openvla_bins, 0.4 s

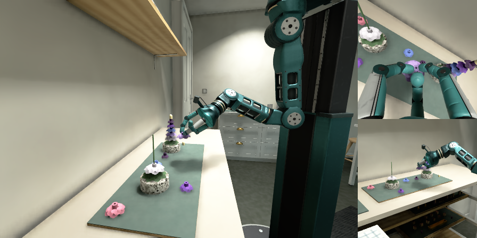R 24 57 665, -78 61 14, 10 -10 99, 17, tips 0 -17 142, 10 6 152, 19 -11 99. Camera 1149, -1 -98 -18

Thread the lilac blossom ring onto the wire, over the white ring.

105 111 63 128 114 126 27 128 128 128 128 128 128 128 128 128
